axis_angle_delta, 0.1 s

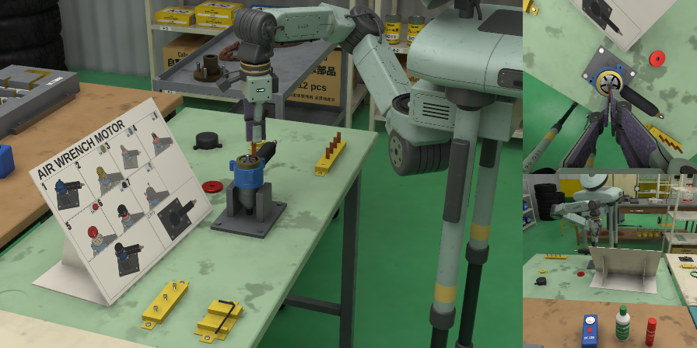R 560 128 209, 1 0 -100, 68 -73 1, 2. Base. Camera -219 1513 905, 43 -78 -45, -88 -48 -1

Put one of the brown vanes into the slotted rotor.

position: 0.0 0.0 -0.5; rotation: 0.05 -0.57 -0.82 0.9; gripper: 0.0
base: 0.0 0.0 0.0
